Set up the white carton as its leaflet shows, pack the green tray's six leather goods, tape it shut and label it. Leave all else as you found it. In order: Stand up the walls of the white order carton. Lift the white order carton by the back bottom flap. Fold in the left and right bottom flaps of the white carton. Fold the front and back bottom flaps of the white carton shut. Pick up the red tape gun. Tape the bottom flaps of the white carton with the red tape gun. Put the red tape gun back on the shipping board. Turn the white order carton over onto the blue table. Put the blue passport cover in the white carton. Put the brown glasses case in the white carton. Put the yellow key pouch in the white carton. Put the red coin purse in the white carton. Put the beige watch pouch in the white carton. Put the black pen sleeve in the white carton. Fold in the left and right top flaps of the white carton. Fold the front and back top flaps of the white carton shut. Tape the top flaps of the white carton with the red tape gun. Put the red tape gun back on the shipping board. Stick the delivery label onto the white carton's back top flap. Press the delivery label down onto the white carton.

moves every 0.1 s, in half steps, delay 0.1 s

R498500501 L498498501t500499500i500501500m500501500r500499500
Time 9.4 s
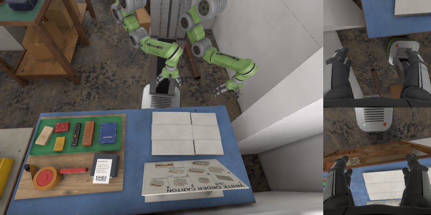C561 R522688396500600500600500494126t518426647i518574647m482574647r482426647e475649453 L620702390500600500400500506126t518574647i518426647m482426647r482574647e573657447

R491498487493496504500t500506500i500494500m500494500r500506500 L499498498500508500500t500494500i500506500m500506500r500494500
R480498463482490509500t500512500i500489500m500489500r500511500e504514495 L501500493500520500500t500489500i500512500m500512500r500488500e503498496
R470496443475484513500t500511500i500489500m500489500r500511500e505520493 L501502488500528500500t500489500i500511500m500511500r500489500e503496496
R465494430473484517500t500509499i500490499m500490499r500510499 L501502484500532500500t500491500i500511500m500511500r500489500
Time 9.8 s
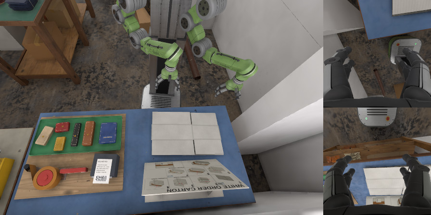C561 R519688389495599489600505500110t518437647i518563647m482563647r482437647e476651452 L621702388500600500402500519110t518563647i518437647m482437647r482563647e574656446

R459492422472486519500t500506500i500489500m500489500r500511500 L501502481499536498500t500494500i500511500m500511500r500489500
R455490415470486520500t500505500i500489500m500489500r500511500 L501504481497538499500t500495500i500511500m500511500r500489500
R449486407468488521500t500505500i500488500m500488500r500512500 L499504480498538501500t500495500i500511500m500511500r500489500
R443482401468488526500t500507500i500490500m500490500r500510500 L498502479500540500500t500493500i500510500m500510500r500490500
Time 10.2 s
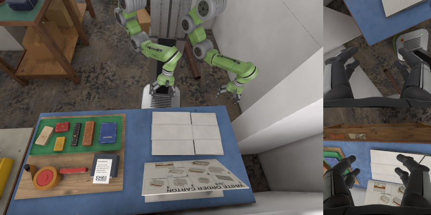C561 R511686373485595471598518507092t518444647i518552647m482552647r482448647e477653449 L621703384500600499409500541092t518556647i518449647m482449647r482551647e575657444

R435480394469490527500t500508500i500496500m500496500r500504500 L500502478500542500500t500492500i500504500m500504500r500496500
R429476390468490530500t500508500i500496500m500496500r500504500e507506474 L499502476500542500500t500491500i500504500m500504500r500496500
R421470388469490532500t500499500i500498500m500498500r500502500 L499504476500544500500t500502500
R414466387471492535500t500506500i500484498m500484498r500516498 L498502474500546500500t500494500i500517498m500517498r500483498
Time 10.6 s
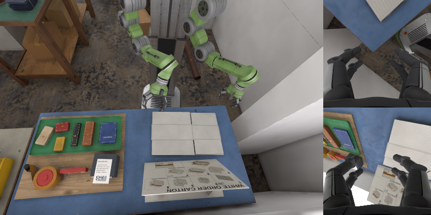C561 R494681346468579448590542508075t518453647i518544647m482544647r482456647e479656442 L621704378500600500429500570075t518547647i518456647m482456647r482544647e578659439

R406460386474492536500t500501500i500499500m500499500r500501500 L498500474498546501500t500499500i500501500m500501500r500499500
R401454389475492538500t500504500 L497500472498548501500t500496499
R396450392477492542500t500502500 L497502472499550498500t500498499
R392446394478490543500 L497500472499550498500t500498500
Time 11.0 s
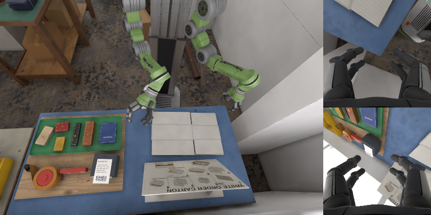C561 R476673324454561436577563505070t518455647i518541647m482541647r482459647e479657435 L621705373499600500454500589069t518544647i518459647m482459647r482541647e580660436

R393440400480488544500 L494500471500550500500
R394436406481488546500 L493498470500552500500
R403432415485486549500 L495498469500554500500
R413430421487484548500 L495498469500554500500
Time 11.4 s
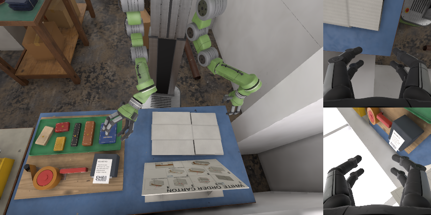C561 R454659303443535426553585500070t518457647i518542647m482542647r482458647e477656424 L620705366500600500490500600070t518543647i518458647m482458647r482542647e582660431

R431430428489480549500e476484463 L493498470498554501500
R449430434489478549500 L492496468497554499500
R477430444490474550500 L492494468497556499500
R506432452490468550500 L491494466500556500500
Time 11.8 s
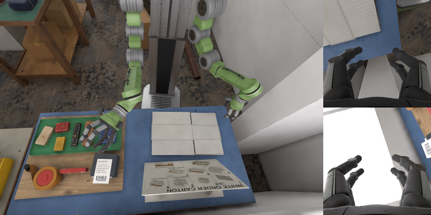C561 R442642285448507415515599499070t518457647i518542647m482542647r482458647e471653415 L619705358500600500535500594070t518543647i518458647m482458647r482542647e584661424

R538436460490464550500 L489494467500556500500
R567442469489460551500 L489492467500556500500
R586448479489458551500 L489492467500556500500
R595456486489458553500 L489492467498556501500
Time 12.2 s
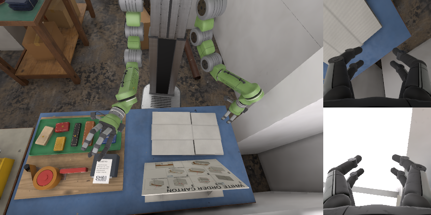C561 R455629277475486404479597491070t518457647i518542647m482542647r482458647e470652414 L617704350500600501570500571070t518543647i518458647m482458647r482542647e585659418

R599466495491458552500 L488492468497558499500
R603476502491456552500 L488490468499558498500
R605484510490456550500 L485488467500556500500
R604494518490456550500 L485488467500556500500
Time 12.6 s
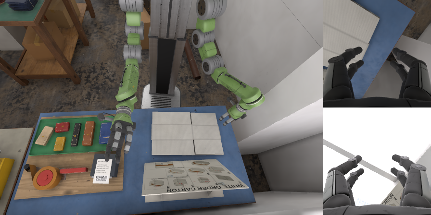C561 R477624277511477403450582474070t518457647i518542647m482542647r482458647e470644415 L614702343500600500593500536070t518543647i518458647m482458647r482542647e586658411

R602508526491458552500 L485490467498556501500
R599518534493458551500 L483488468498556501500
R587526536494458548500 L482486471499554498500
R569534536494460548500 L482486471499554498500
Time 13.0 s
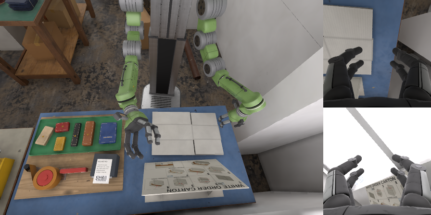C561 R499627283546482413434558453070t518457647i518543647m482542647r482458647e470639415 L611700335500600500600500495070t518543647i518458647m482458647r482542647e586656406

R547542534494464548500 L482486471498554501500
R529552530496466548500 L481484472498554501500
R508556528500468547500 L482484474500552500500
R492562527502470546500 L482484474499552498500
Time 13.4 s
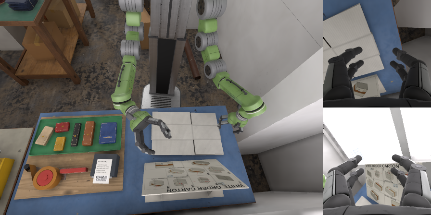C561 R506638289568499427431533435070t518457647i518542647m482542647r482458647e467637413 L608697329500600500590501457070t518543647i518458647m482458647r482542647e585654400

R476562528503470544500 L482484474499552498500
R466562529502470542500 L480484474500550500500
R455562530504472541500 L479484477498548501500
R451564532505474540500 L480484479498548501500
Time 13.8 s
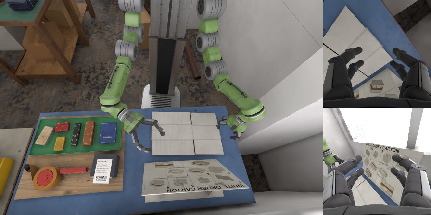C561 R500652295579523443439513422070t518457647i518543647m482542647r482458647e462635408 L604694323500600500568500427070t518543647i518458647m482458647r482542647e584651395

R447560537506474537500 L480484479500546500500
R444556540507474535500 L480482479500544500500
R444554543507474535500 L481482481499544498500
R445550545509474534500 L482484482499542498500
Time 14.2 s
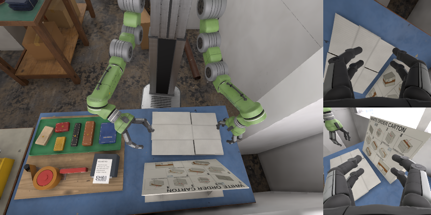C561 R488666303579546459453502412070t518457647i518543647m482542647r482458647e457632405 L600691318500600500540500408070t518543647i518458647m482458647r482542647e583648391

R447548550510474531500 L483484484498540501500
R450544551509472529500 L483484484498538501500
R455540551508472528500 L484484486500536500500
R456536550507472526500 L484486486500536500500
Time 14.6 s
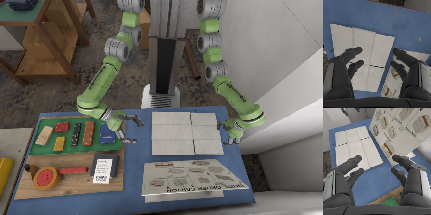C561 R479675313574562475469499405070t518457647i518543647m482542647r482458647e454630403 L597689314500600500516500401070t518543647i518458647m482458647r482542647e582646388

R463534549507474526500 L485486488500534500500
R467532549508474523500 L485486490500532500500
R477520537507480517500e497492490 L490488494500522500500e495502487
R490506519 L496494500500510500500
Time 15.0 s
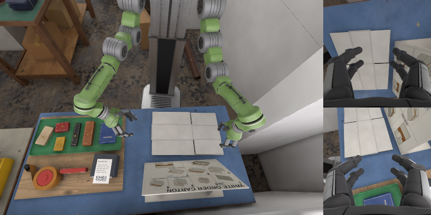C561 R470683323565576492488500401070t518457647i518543647m482542647r482458647e452628402 L594686311500600500490500400070t518543647i518458647m482458647r482542647e580643384

L498496501
L499498503
R501498502
hold
hold
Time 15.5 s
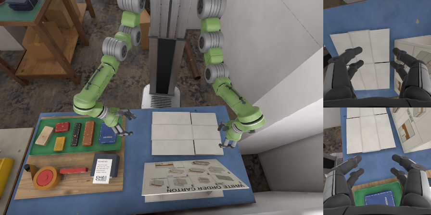C561 R470683324564576493489500401070t518457647i518543647m482542647r482458647e452627402 L593686311500600500489500401070t518543647i518458647m482458647r482542647e580644384

L499496507
hold
hold
hold
B499500501
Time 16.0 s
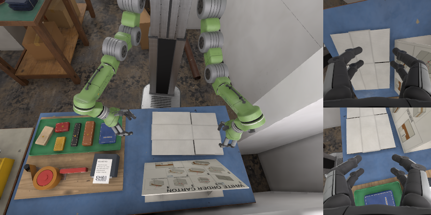C561 R470683324564576493489500401070t518457647i518543647m482542647r482458647e452627402 L593686311500600500489500401070t518543647i518458647m482458647r482542647e580644384

B495502511
B487505528
L504496507498500501500 B480508543
B478509546
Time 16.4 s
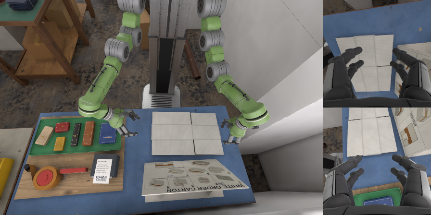C561 R482684324565576498496501400070t518457647i518543647m482542647r482458647e460627402 L606686320501600501497501400070t518543647i518458647m482458647r482542647e589644394

B482508537
B490504520
R493504495500500500500
hold
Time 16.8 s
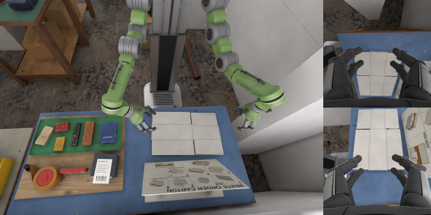C561 R497682329564577502504500400070t518457647i518543647m482542647r482458647e467627402 L622685334499600499504499400070t518543647i518458647m482458647r482542647e597644404

hold
hold
hold
hold
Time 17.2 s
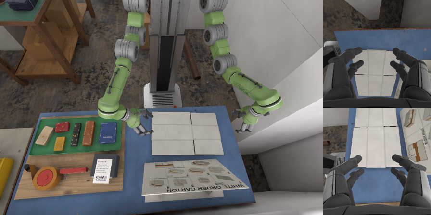C561 R495684327564577502503500400070t518457647i518543647m482542647r482458647e467627403 L619686332500600500503500400070t518543647i518458647m482458647r482542647e596644403

hold
hold
hold
hold
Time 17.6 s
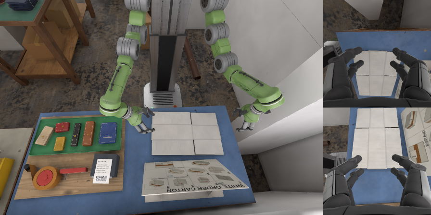C561 R496683328564577502503500400070t518457647i518543647m482542647r482458647e467627403 L620686333500600500503500400070t518543647i518458647m482458647r482542647e597644404

R499502503 L499500503
R501512506e500514496 L501510506e501512497
R501528506e500532496 L501528506e501530497
R500542504e500544496 L500544504e501542497
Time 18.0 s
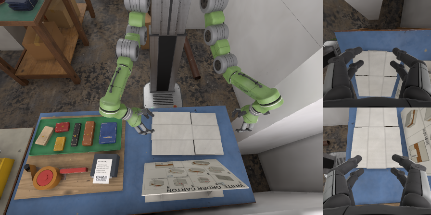C561 R496687328564577502503500400070t518457647i518543647m482542647r482458647e467631403 L620689333500600500503500400070t518543647i518458647m482458647r482542647e597648404

R500546500e499546494 L498548501e501542497
R500544500e500544496 L498544501e499540498
R499532503e500538496 L499530503e501536497
R500514504 L499512503
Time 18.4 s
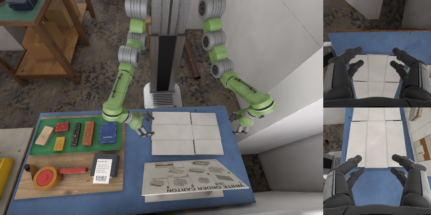C561 R496696327564577502503500400070t518457647i518543647m482542647r482458647e467640403 L620699332500600500503500400070t518543647i518458647m482458647r482542647e597657404

L500500504
R499496503
hold
hold
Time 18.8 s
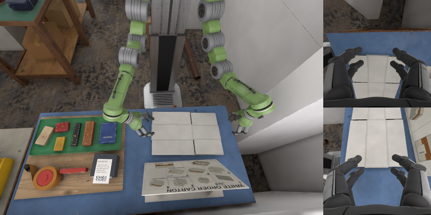C561 R495696328564577502503500400070t518457647i518543647m482542647r482458647e467641403 L620699333500600500503500400070t518543647i518458647m482458647r482542647e597657403

R501522502500500504500e504520498 L497520499501500502500e503498496
R502546504498502510500e509542500 L494542497500502504500e498508501
R503568505499502516500e514562504 L491564496498502505500e500506500
R505576504500502518500 L490576494498502505500
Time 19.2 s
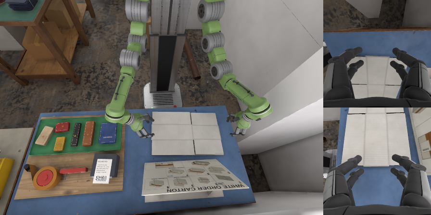C561 R496703328561580501503500400070t518457647i518543647m482543647r482458647e468645403 L619705332498600500503500400070t518543647i518458647m482458647r482542647e597658403

R505572504498502514500e513554502 L492574493500502504500e500500500
R505562504498502510500 L493566495
R506544503 L493550499498500501500
R508528503 L492534502
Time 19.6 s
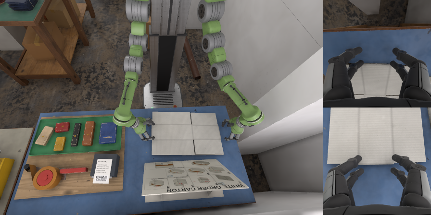C561 R497718328553585501502500400070t518457647i518543647m482543647r482458647e471656404 L617720330495600501502501400070t518543647i518458647m482458647r482542647e597659403

R513512502 L488518502498500501500
R515502503 L484508504
R515502503 L482508505
R512502501 L484508504
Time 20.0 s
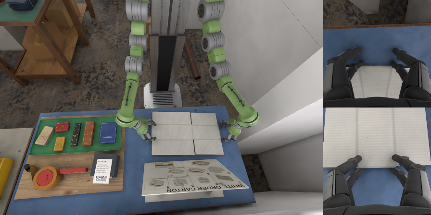C561 R499720328553585501501500400070t518457647i518543647m482543647r482457647e472657404 L616723330495600500502500400070t518543647i518457646m482458647r482542647e596660403

R509502500 L488508502
R505502502
Rm500501500
Li500500501r500501500
hold
R504496503m500501500 L495502503498500510500m500499500
